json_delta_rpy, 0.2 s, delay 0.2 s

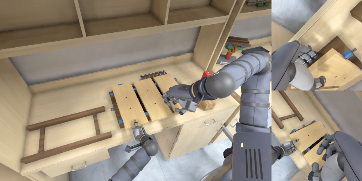R 361 -82 1135, 0 0 -100, 100 0 0, 10, tips 18 29 106, 18 65 108, 6 43 74, -10 40 66, -22 39 59. L 549 -52 829, 88 -47 4, -6 -4 100, 35, tips 15 -24 124, 21 -79 126, 4 -70 125, -12 -69 121, -28 -71 109. Base. Camera 194 279 1624, 50 -47 -72, -68 -73 1

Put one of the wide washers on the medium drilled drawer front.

{"right": {"grip": 0.10}, "left": {"position": {"x": -12.5, "y": 15.7, "z": 30.3}, "grip": 0.32}}
